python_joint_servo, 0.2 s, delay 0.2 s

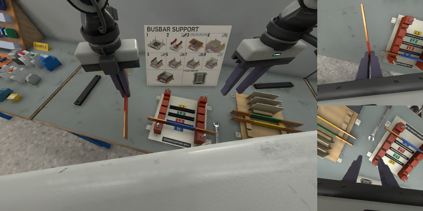R joints 93 71 -74 125 101 -104 56, 350 -301 174, 0 0 -100, 0 100 0, 47. L joints 135 18 -125 108 -51 65 68, 390 70 174, 1 1 -100, 0 -100 -1, 5. Torso joints 327. Base. Camera 138 -10 473, 52 -7 -85, -14 -99 0
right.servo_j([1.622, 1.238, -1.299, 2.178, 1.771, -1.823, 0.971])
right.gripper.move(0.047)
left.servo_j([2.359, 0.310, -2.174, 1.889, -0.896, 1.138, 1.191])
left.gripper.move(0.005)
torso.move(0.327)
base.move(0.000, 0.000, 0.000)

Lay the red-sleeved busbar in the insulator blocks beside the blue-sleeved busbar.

right.servo_j([1.612, 1.344, -1.283, 2.198, 1.774, -1.828, 0.885])
left.servo_j([2.381, 0.307, -2.105, 1.845, -0.854, 1.223, 1.106])
left.gripper.move(0.000)
